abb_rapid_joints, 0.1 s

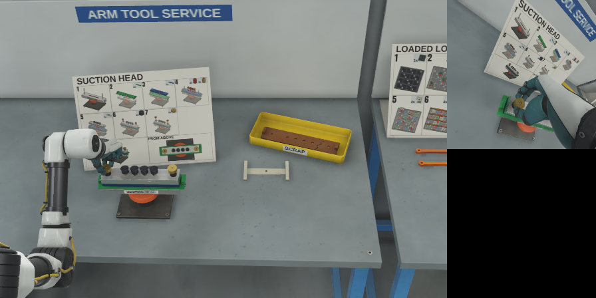R joints 32 -1 97 -6 -92 9, 570 -243 154, 0 1 -100, 98 -18 0, 18, tips 15 30 123, 24 62 125, 6 64 125, -10 42 56, -22 42 51. Torso joints 404. Base. Camera -596 -686 1379, 71 6 -70, 4 -100 -5
MoveAbsJ [32.3,-0.5,96.7,-6.4,-92.0,8.5], vmax, fine, tool0;
g_MoveTo 17.7;
Set_thumb [15.5,30.2,123.4];
Set_index [24.3,61.9,124.9];
Set_middle [6.1,64.0,125.2];
Set_ring [-10.4,41.9,55.9];
Set_little [-21.9,41.7,51.0];
Set_torso [404.0];
Set_base [0.0,0.0,0.0];

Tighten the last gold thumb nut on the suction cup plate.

MoveAbsJ [33.9,-6.5,90.8,-25.9,-92.3,27.4], vmax, fine, tool0;
g_MoveTo 3.0;
Set_thumb [17.7,57.2,112.8];
Set_index [21.3,48.6,119.7];
Set_middle [5.4,49.2,118.7];
Set_ring [-10.2,41.8,56.4];
Set_little [-21.5,41.7,50.9];
Set_base [0.1,0.0,0.0];
